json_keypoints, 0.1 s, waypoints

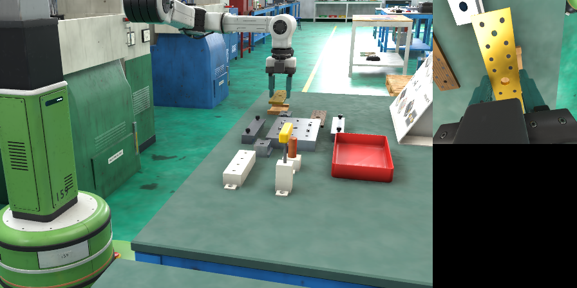R 660 317 65, 0 0 -100, -100 -3 0, 46. Base. Camera 911 -1237 398, -28 91 -31, 96 29 -1
{"arm": {"points": [660.6, 316.3, 185.0, 693.4, 317.4, 65.0, 627.4, 315.7, 65.1]}, "base": [0.0, 0.0, 0.000]}

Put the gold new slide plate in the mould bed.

{"arm": {"points": [667.8, 293.4, 187.0, 695.6, 294.6, 66.9, 639.7, 293.0, 67.0]}, "base": [0.4, -0.3, 0.000]}
